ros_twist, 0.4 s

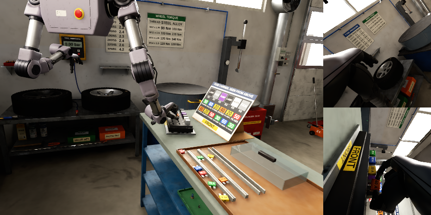R 252 -505 75, 31 -85 -43, 93 17 34, 14, tips 15 26 108, 23 65 109, 5 45 63, -12 43 56, -28 40 51. L 408 288 310, 47 8 -88, -88 10 -46, 96, tips 15 12 123, 26 -105 124, 5 -106 125, -16 -106 122, -40 -102 103. Base. Camera -1001 -590 508, 94 15 -29, 18 -98 5

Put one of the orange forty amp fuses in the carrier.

right_twist: {linear: {x: 0.000, y: 0.001, z: -0.005}, angular: {x: 0.00, y: 0.00, z: 0.00}}
right_gripper: {position: 0.000}
right_thumb: {thumb_x: 0.005, thumb_y: 0.016, thumb_z: -0.006}
right_index: {index_x: 0.000, index_y: -0.015, index_z: -0.007}
right_middle: {middle_x: 0.000, middle_y: 0.000, middle_z: 0.000}
right_ring: {ring_x: 0.000, ring_y: 0.000, ring_z: 0.000}
right_little: {little_x: 0.000, little_y: 0.000, little_z: 0.000}
left_twist: {linear: {x: 0.000, y: 0.000, z: 0.000}, angular: {x: 0.00, y: 0.00, z: 0.00}}
left_gripper: {position: 0.096}
left_thumb: {thumb_x: 0.000, thumb_y: 0.000, thumb_z: 0.000}
left_index: {index_x: 0.000, index_y: 0.000, index_z: 0.000}
left_middle: {middle_x: 0.000, middle_y: 0.000, middle_z: 0.000}
left_ring: {ring_x: 0.000, ring_y: 0.000, ring_z: 0.000}
left_little: {little_x: 0.000, little_y: 0.000, little_z: 0.000}
cmd_vel: {linear: {x: 0.000, y: 0.000}, angular: {z: 0.000}}
